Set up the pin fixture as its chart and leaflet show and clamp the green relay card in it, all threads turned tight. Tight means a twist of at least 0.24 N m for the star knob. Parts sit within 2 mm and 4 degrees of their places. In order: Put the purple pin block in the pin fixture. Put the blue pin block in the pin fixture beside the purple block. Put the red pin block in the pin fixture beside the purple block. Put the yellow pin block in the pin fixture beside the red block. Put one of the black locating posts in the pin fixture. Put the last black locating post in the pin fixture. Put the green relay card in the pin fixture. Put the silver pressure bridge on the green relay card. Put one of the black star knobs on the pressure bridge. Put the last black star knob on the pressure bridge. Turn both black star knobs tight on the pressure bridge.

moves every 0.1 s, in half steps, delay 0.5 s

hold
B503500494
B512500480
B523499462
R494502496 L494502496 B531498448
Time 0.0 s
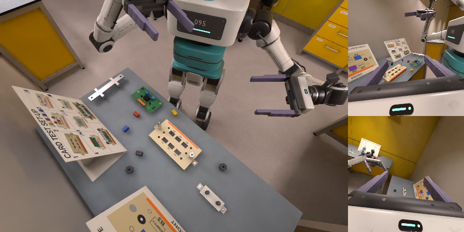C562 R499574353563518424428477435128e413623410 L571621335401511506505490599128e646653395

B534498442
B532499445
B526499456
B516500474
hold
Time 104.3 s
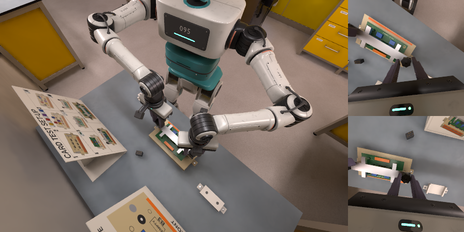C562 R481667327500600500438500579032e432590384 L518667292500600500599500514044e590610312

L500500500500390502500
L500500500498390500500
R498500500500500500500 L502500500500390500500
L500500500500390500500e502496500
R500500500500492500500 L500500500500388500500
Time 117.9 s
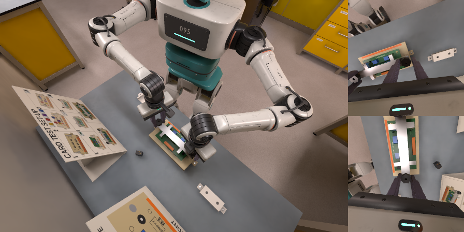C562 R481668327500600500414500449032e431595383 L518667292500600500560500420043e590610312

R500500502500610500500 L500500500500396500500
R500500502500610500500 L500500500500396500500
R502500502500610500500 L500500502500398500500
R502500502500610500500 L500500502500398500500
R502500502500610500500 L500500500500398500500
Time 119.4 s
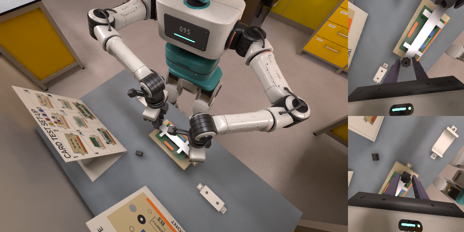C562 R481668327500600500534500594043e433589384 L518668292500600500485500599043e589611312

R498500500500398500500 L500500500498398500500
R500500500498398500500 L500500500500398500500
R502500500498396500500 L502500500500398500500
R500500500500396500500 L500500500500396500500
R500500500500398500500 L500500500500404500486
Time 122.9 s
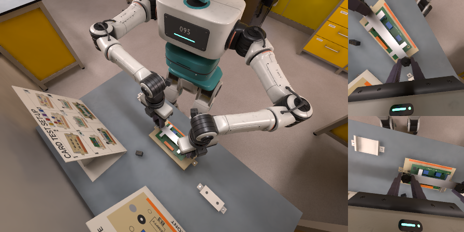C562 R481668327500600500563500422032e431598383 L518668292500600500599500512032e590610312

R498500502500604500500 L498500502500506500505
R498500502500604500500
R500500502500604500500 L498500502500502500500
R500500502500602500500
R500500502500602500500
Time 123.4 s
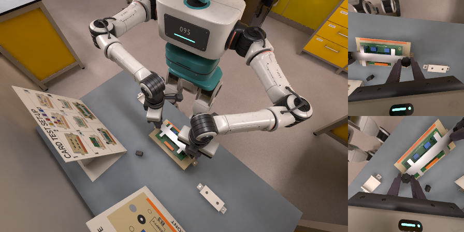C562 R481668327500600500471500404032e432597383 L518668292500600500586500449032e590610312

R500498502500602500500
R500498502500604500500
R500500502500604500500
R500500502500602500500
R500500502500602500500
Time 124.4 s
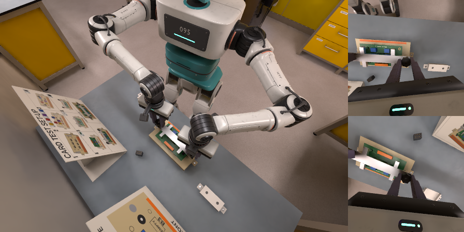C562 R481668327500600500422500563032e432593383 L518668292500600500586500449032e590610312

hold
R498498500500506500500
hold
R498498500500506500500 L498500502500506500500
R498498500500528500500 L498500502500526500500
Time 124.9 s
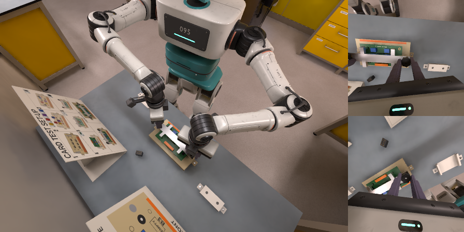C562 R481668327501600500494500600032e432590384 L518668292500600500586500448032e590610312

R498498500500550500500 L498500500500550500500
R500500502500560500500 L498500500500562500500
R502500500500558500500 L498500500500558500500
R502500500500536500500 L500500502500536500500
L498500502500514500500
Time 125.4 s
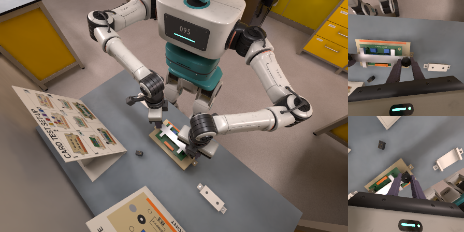C562 R481668327501600500504500600033e432590384 L518668292500600500582500442033e590610312

R500500500500502500500
hold
R500500500500502500513 L498500500500502500511
hold
hold
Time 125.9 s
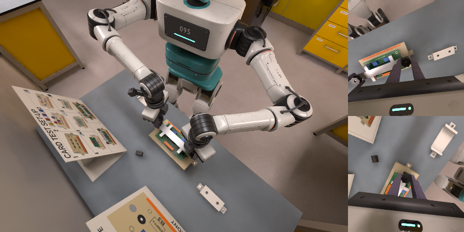C562 R481668327500600500540500592032e433589384 L518668292500600500555500416032e590610312

hold
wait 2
R500496500 L500498500
R500482500 L500482500
R500464502498498500526 L502462502500498502528
R498442510490492502500 L504444508494492508500
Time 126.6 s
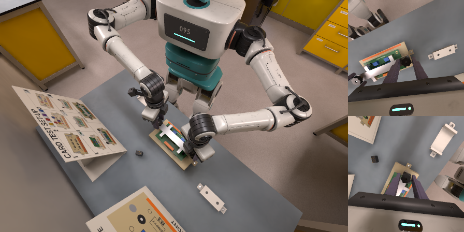C562 R481668327500600500540500591045e433589384 L518668292500600500554500416043e589610312

R497428518484486501500 L507432516488486512500
R497432524478482501500 L511432520482480515500
R497442524474478501500 L513442522480478515500
R497448524474478501500 L511448520482478513500e542476515
R499454522478480499500 L509454518482480513500e530480513
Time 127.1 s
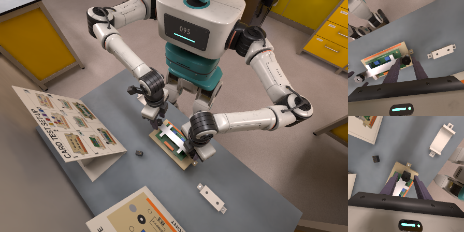C562 R481663327500600498539502592071e431584386 L518662292499600499555500416043e591607312

R499466518484486500500 L510464514486486510500e522486511
R500476512490490500500 L508476510492492506500e512490506
R500488504496494500500 L504488504496496502500e506496502
hold
R500502500
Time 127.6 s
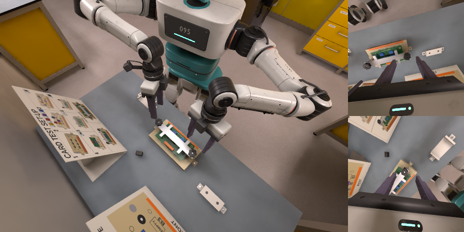C562 R480647333501597477524522595071e422576396 L521647297488598482569495427071e601602315

hold
hold
hold
hold
hold
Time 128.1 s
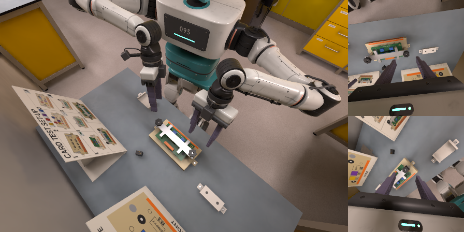C562 R480641336503595469516530594071e418573401 L522641300485595473574493433071e604600317

hold
hold
hold
hold
hold
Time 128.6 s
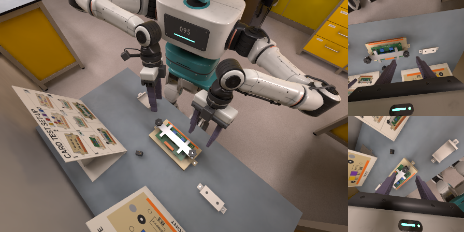C562 R480641336503595469516530594071e418573401 L522641300485595473574493433071e604600317

hold
hold
hold
hold
hold
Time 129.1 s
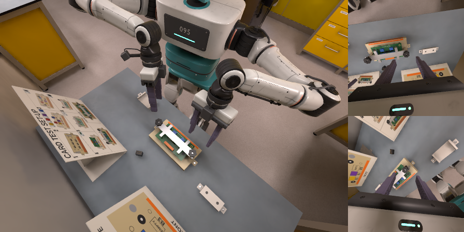C562 R480641336503595469516530594071e418573401 L522641300485595473574493433071e604600317

done
